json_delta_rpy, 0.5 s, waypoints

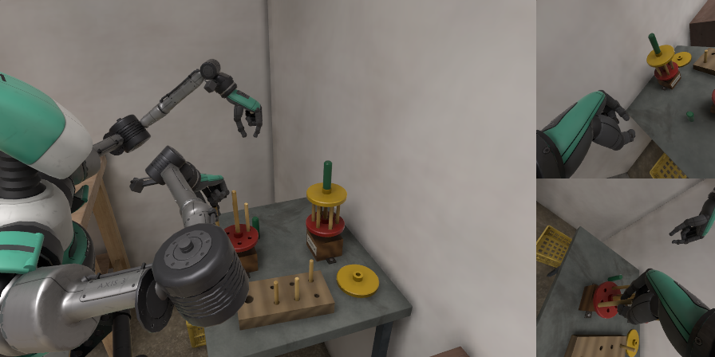R 431 49 204, 30 -18 -94, 50 86 0, 0, tips 15 37 124, 16 58 126, 7 44 71, -10 40 63, -21 39 57. L 617 284 306, 0 0 -100, -89 46 0, 9, tips 15 -29 124, 16 -64 126, 7 -43 74, -10 -40 66, -21 -39 60. Base. Camera 296 -659 687, 32 81 -48, 92 -39 -4

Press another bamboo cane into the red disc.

{"right": {"position": {"x": 20.4, "y": 37.4, "z": -7.2}, "rotation": {"roll": 0.4, "pitch": 0.2, "yaw": 3.1}, "thumb": {"thumb_x": -0.3, "thumb_y": 3.0, "thumb_z": -1.1}, "index": {"index_x": -0.4, "index_y": -3.4, "index_z": -1.7}, "middle": {"middle_x": 0.0, "middle_y": 0.0, "middle_z": -0.2}, "ring": {"ring_x": -0.1, "ring_y": 0.1, "ring_z": 0.8}, "little": {"little_x": -0.5, "little_y": 0.0, "little_z": 0.9}}, "left": {"position": {"x": 0.7, "y": 0.4, "z": -0.8}, "grip": 0.09, "thumb": {"thumb_x": 0.1, "thumb_y": 0.0, "thumb_z": 0.3}, "index": {"index_x": -0.1, "index_y": -0.3, "index_z": 0.1}, "middle": {"middle_x": 0.0, "middle_y": 0.0, "middle_z": 0.1}, "ring": {"ring_x": 0.0, "ring_y": 0.0, "ring_z": 0.1}, "little": {"little_x": 0.1, "little_y": 0.1, "little_z": 0.1}}, "base": {"forward": -0.4, "left": 0.3, "turn_left": 0.0}}
